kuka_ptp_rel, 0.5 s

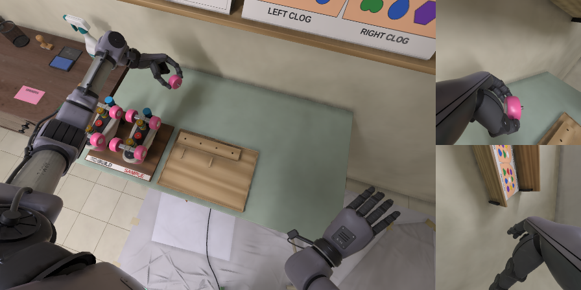R joints -26 0 136 123 21 -151, 444 -255 299, 75 -49 -44, 58 16 80, 96, tips 15 -12 123, 26 105 124, 5 106 125, -16 106 122, -40 102 103. L joints 22 43 70 86 -73 -3, 544 442 219, -8 -70 -71, -100 4 8, 43, tips 15 -18 124, 23 -76 126, 5 -76 125, -12 -43 55, -28 -40 51. Torso joints 602. Base. Head 33 69. Camera 207 30 869, 30 20 -93, 54 -84 0

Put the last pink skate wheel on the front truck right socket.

R: PTP_REL {A1 -0.39, A2 -1.21, A3 -0.03, A4 -0.23, A5 -0.86, A6 -0.47}
L: PTP_REL {A1 -0.04, A2 0.44, A3 -0.21, A4 0.30, A5 -0.16, A6 -0.25}
L: GRIP(28.2)
SET_base({forward -12.2, left 22.8, turn_left 2.48})
